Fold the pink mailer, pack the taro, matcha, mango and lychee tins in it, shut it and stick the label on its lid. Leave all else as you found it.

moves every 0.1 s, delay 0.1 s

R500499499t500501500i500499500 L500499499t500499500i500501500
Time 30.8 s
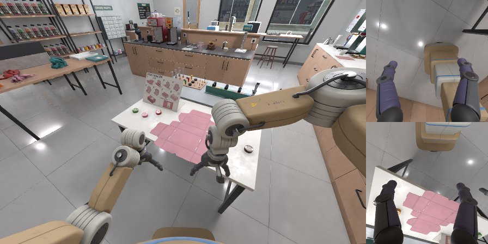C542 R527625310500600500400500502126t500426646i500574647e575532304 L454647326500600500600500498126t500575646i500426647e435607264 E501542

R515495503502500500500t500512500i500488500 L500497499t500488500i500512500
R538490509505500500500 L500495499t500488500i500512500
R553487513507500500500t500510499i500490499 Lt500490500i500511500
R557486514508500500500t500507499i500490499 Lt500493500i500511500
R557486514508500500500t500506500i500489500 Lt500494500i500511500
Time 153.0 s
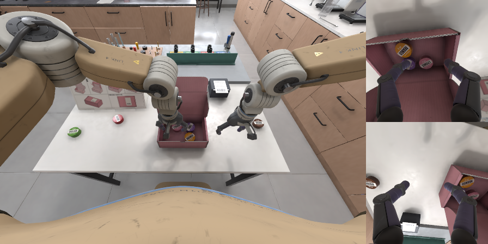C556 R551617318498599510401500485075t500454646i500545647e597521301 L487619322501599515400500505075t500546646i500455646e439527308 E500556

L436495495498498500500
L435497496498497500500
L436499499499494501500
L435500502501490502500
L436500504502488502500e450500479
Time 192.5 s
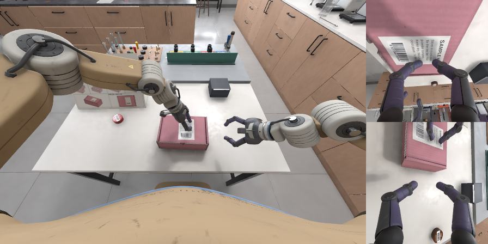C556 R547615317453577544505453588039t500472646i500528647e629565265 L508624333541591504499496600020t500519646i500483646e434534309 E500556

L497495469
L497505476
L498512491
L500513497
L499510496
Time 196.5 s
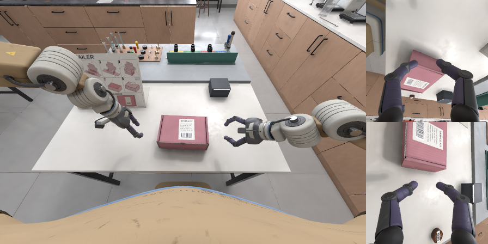C556 R547614317453577544505453588039t500472646i500528647e630565265 L453613320524597512456500590039t500528646i500472647e390522296 E500556

hold
hold
hold
hold
hold
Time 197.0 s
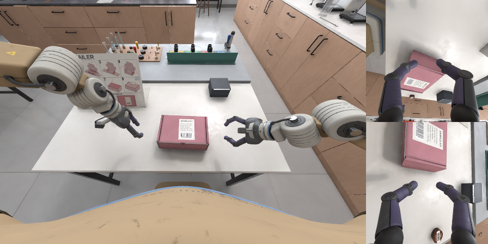C556 R547615317453577544505453588039t500472646i500528647e630565265 L453613320524597512456500590039t500528646i500472647e390522296 E500556

done
